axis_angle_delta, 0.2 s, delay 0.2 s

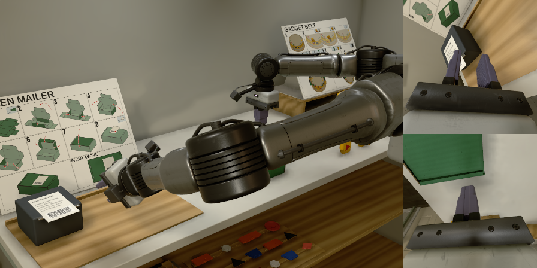R 608 -30 137, 0 0 -100, 100 -1 0, 0. L 505 564 136, 85 7 -53, -46 -40 -79, 30. Base. Camera -373 1031 673, 71 -59 -38, -63 -77 2

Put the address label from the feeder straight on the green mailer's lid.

right position: 0.0 0.0 0.0
left position: -1.1 6.1 -0.7; rotation: 0.87 -0.47 -0.14 16.8
base: 0.0 0.0 0.0
